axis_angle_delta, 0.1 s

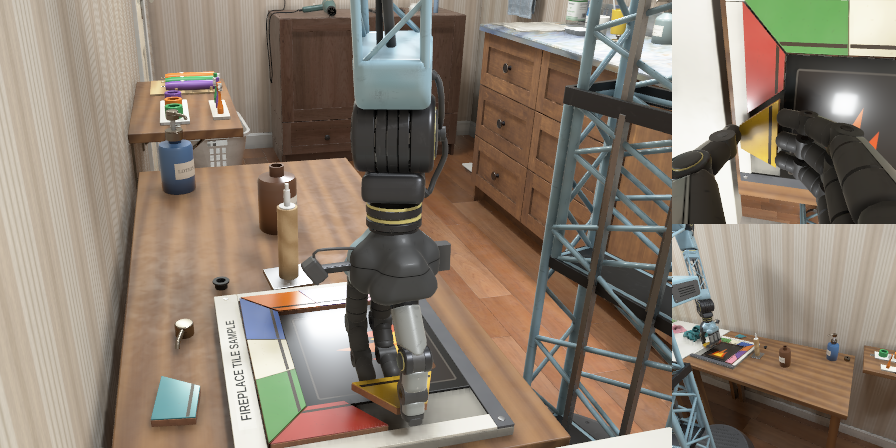R 473 114 50, 3 10 -99, -24 -97 -10, 44, tips 0 -68 178, 30 0 169, 0 0 169, -30 -1 169. Camera 825 638 514, -43 -81 -41, -89 46 1

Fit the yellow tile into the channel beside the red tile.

position: 0.2 -0.3 -0.7; rotation: 0.79 -0.34 -0.51 0.1; gripper: 3.0; thumb: 0.0 1.5 0.1; index: 0.0 -0.3 -0.2; middle: 0.0 -0.5 -0.3; ring: 0.0 -0.6 -0.3
